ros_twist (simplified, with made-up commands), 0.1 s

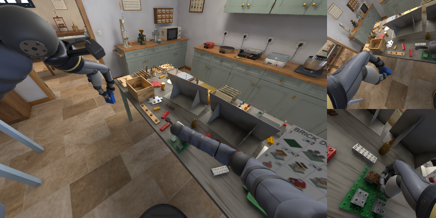R 566 -144 31, 0 1 -100, 61 -79 0, 0, tips 18 41 105, 19 51 106, 6 44 71, -10 40 63, -21 39 57. L 463 203 481, 1 0 -100, -99 14 -1, 10, tips 15 -33 124, 24 -58 126, 7 -60 126, -10 -43 56, -22 -42 51. Base. Head 0 43. Camera 133 0 709, 73 0 -68, 0 -100 0

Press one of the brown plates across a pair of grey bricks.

right_twist: {linear: {x: -0.001, y: -0.001, z: 0.031}, angular: {x: 0.00, y: 0.00, z: 0.00}}
right_gripper: {position: 0.000}
right_thumb: {thumb_x: 0.000, thumb_y: 0.000, thumb_z: 0.000}
right_index: {index_x: 0.000, index_y: 0.000, index_z: 0.000}
right_middle: {middle_x: 0.000, middle_y: 0.000, middle_z: 0.000}
right_ring: {ring_x: 0.000, ring_y: -0.001, ring_z: -0.010}
right_little: {little_x: 0.000, little_y: 0.000, little_z: 0.000}
left_twist: {linear: {x: 0.000, y: 0.000, z: 0.000}, angular: {x: 0.00, y: 0.00, z: 0.00}}
left_gripper: {position: 0.000}
left_thumb: {thumb_x: 0.000, thumb_y: 0.000, thumb_z: 0.000}
left_index: {index_x: 0.000, index_y: 0.000, index_z: 0.000}
left_middle: {middle_x: 0.000, middle_y: 0.000, middle_z: 0.000}
left_ring: {ring_x: 0.000, ring_y: 0.000, ring_z: 0.000}
left_little: {little_x: 0.000, little_y: 0.000, little_z: 0.000}
cmd_vel: {linear: {x: 0.000, y: 0.000}, angular: {z: 0.00}}
head: {pan: 0.00, tilt: 0.00}
